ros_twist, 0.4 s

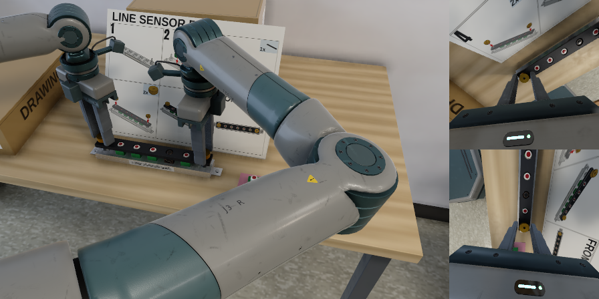R 578 -411 58, 0 0 -100, 95 -31 0, 35. L 633 -174 59, 0 0 -100, -61 -79 0, 35. Camera 11 -455 604, 73 0 -69, 0 -100 1

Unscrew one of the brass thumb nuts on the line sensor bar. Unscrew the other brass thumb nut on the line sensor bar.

right_twist: {linear: {x: 0.001, y: -0.001, z: 0.000}, angular: {x: 0.00, y: 0.01, z: -2.12}}
right_gripper: {position: 0.035}
left_twist: {linear: {x: 0.000, y: 0.000, z: 0.000}, angular: {x: 0.00, y: 0.00, z: -2.12}}
left_gripper: {position: 0.035}
